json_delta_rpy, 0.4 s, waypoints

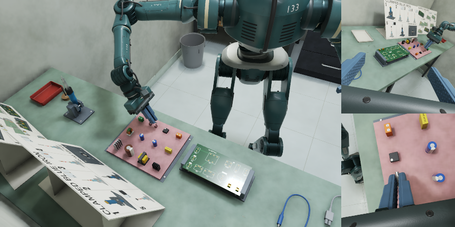R 383 -386 838, 16 46 -87, 94 -34 0, 5. L 423 218 1039, 37 -90 -24, -91 -40 10, 110. Base. Camera 970 -136 1562, -64 -19 -74, -20 98 -8

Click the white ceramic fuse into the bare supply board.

{"right": {"position": {"x": 48.7, "y": 67.4, "z": 30.9}, "rotation": {"roll": 0.1, "pitch": 0.0, "yaw": 0.1}, "grip": 0.00}, "left": {"position": {"x": 0.1, "y": 0.1, "z": -0.1}}, "base": {"forward": -0.1, "left": 0.0, "turn_left": 0.0}}
